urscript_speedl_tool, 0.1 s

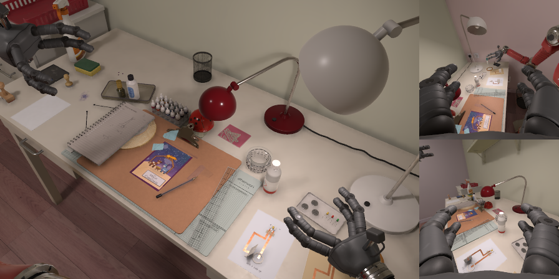R 237 597 371, -41 4 91, 91 6 41, 115, tips 18 -66 147, 18 66 147, -18 66 147, -18 -66 147. L -283 376 571, 93 17 -33, -36 18 -92, 115, tips 18 66 146, 18 -65 147, -18 -65 147, -18 65 147. Camera 838, 1 72 69, 100 -2 0

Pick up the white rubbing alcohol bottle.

speedl(in_tool([-0.154, 0.120, 0.126, 0.35, -0.02, -0.07]), a=5) # right
rq_move(36) # right
set_thumb([0.000, 0.000, 0.000]) # right
set_index([0.000, -0.016, 0.001]) # right
set_middle([0.000, -0.016, 0.001]) # right
set_ring([0.000, 0.016, 0.001]) # right
speedl(in_tool([0.000, 0.000, 0.000, 0.00, 0.00, 0.00]), a=5) # left
rq_move(37) # left
set_thumb([0.000, -0.022, -0.005]) # left
set_index([0.000, 0.021, -0.002]) # left
set_middle([0.000, 0.021, -0.002]) # left
set_ring([0.000, -0.021, -0.002]) # left
